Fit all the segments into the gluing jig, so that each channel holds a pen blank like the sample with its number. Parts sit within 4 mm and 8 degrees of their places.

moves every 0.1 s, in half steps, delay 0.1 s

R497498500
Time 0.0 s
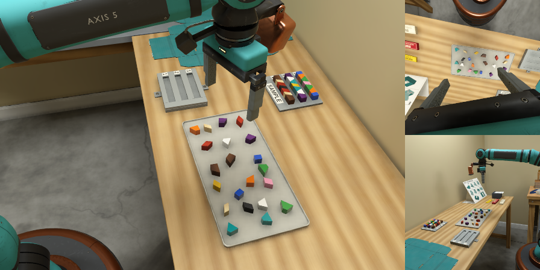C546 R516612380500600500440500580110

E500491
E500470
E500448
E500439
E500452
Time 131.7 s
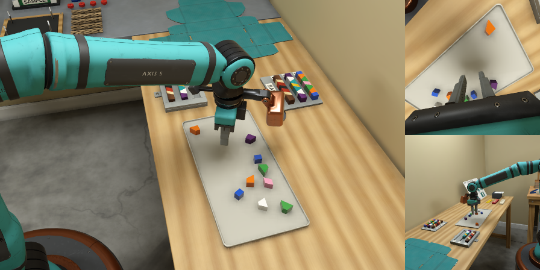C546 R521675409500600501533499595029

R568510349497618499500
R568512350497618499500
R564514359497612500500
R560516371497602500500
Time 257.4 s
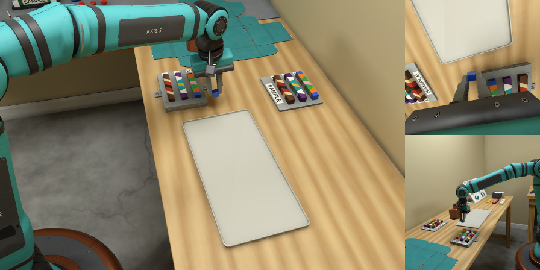C546 R509674465511599502403511479018

R421508645504496493500
R425512637504496493500
R433514625
R448520595503498495500
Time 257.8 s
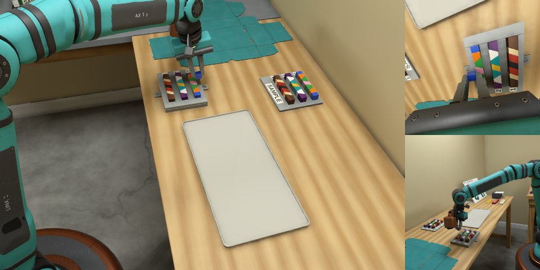C546 R498676486515599503404515478018

R462524567
R479518536
hold
hold
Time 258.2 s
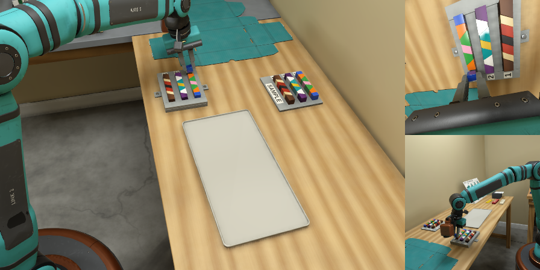C546 R492679497517599504404517477018

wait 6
R501496496
hold
hold
R501500496
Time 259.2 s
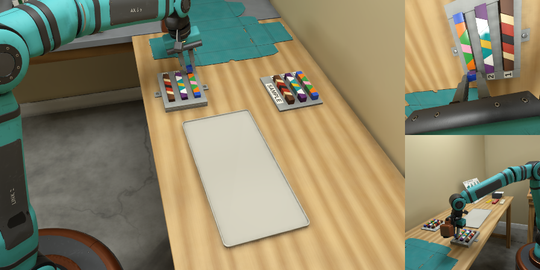C546 R492679497517599504404517477018

R501504496
R501508496
R501510496
R501512496
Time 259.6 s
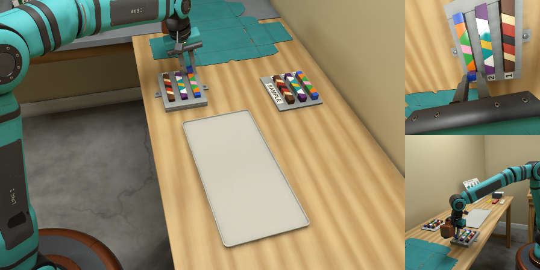C546 R492681497517599504404517477018

R501512494
R499510494
R497506495
R495504495499500504500
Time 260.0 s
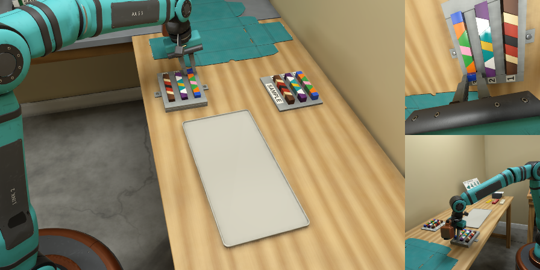C546 R492683497517599504404517477018

R497504497498500510500
R500504498496500518500
R502506499494500523500
R502506499494500523500
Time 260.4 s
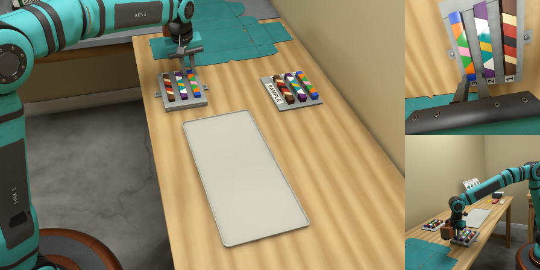C546 R492684496511599503403511477018

R502506499495500519500
hold
R500500498499500506500
hold
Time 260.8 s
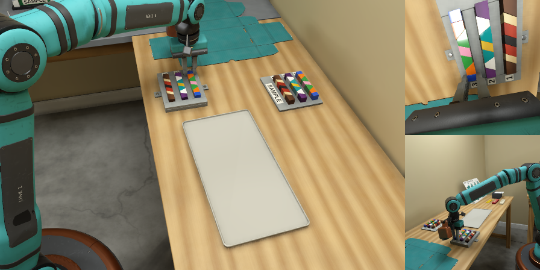C546 R492685497501600500403501477018

hold
hold
R500498498500500500510
R500498498500500500508
hold
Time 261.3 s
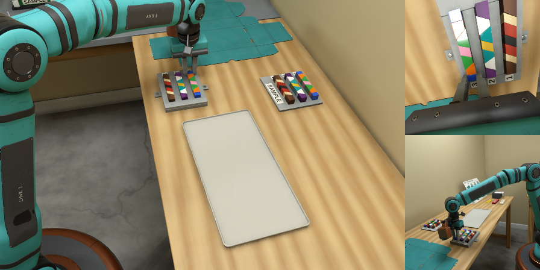C546 R492685497500600500403500477026

hold
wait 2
R499472496
R499446496
R496430489
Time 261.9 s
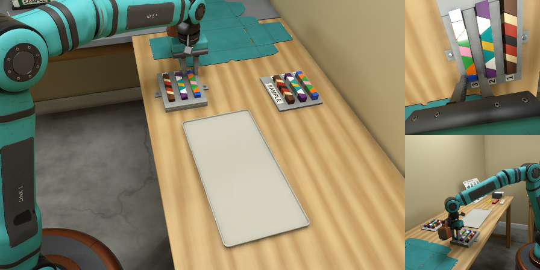C546 R492685497500600500403500477026

R492430480
R486426466
R480416454500500500540
R476406445500500500540
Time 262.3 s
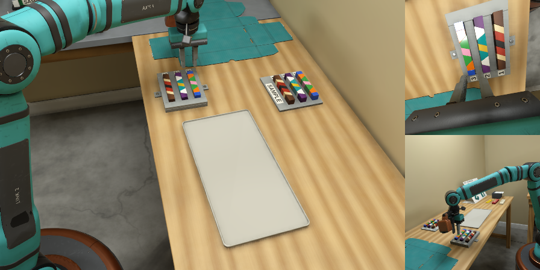C546 R491672493500600500403500477026

R477404443500500500540
R478412445500500500531
R479422450
R483444459
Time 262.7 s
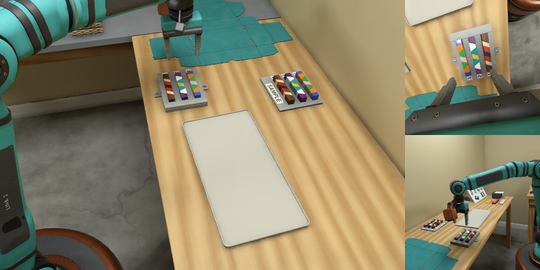C546 R487658485500600500403500477080

R489462471
R494482482
hold
hold
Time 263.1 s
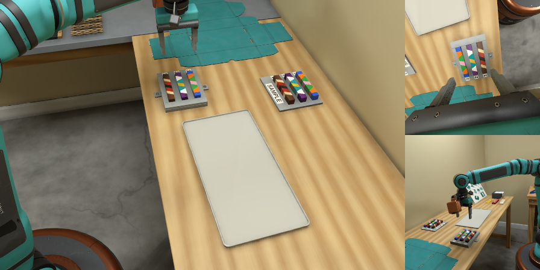C546 R485652480500600500403500477080

hold
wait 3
R506506491500500500460
R514518485500500500460
R526540475500500500460
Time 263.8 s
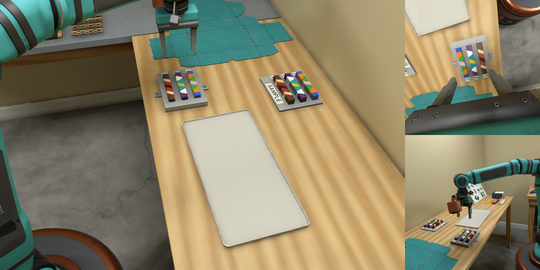C546 R486653479500600500403500477053

R535562467500500500474
R542580461
R545588457
R545588459
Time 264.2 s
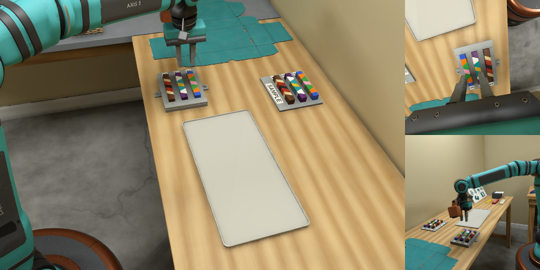C546 R492663475500600500403500477027

R540582462
R530568470
R522554478
R511532488
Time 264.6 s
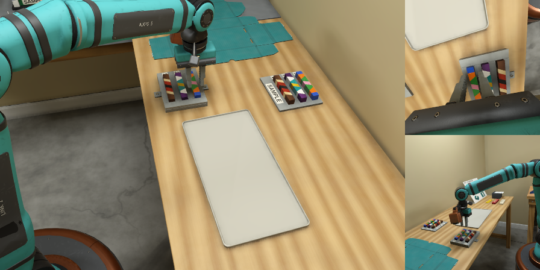C546 R498676469500600500403500477027

hold
R500502498
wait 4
R499508498
R499518498
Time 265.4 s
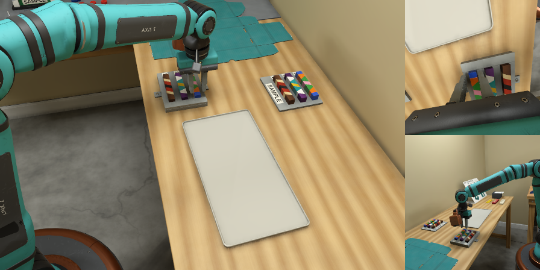C546 R499679468500600500403500477027

R499528498
R499528498
R500520498
hold
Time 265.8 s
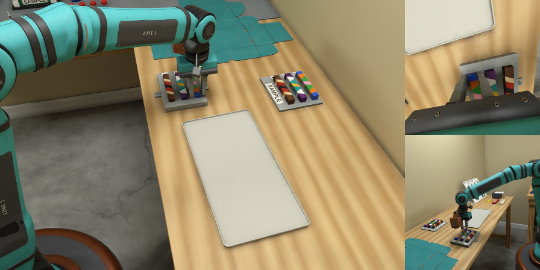C546 R499683468500600500403500477027

hold
hold
R498498500500500500487
hold
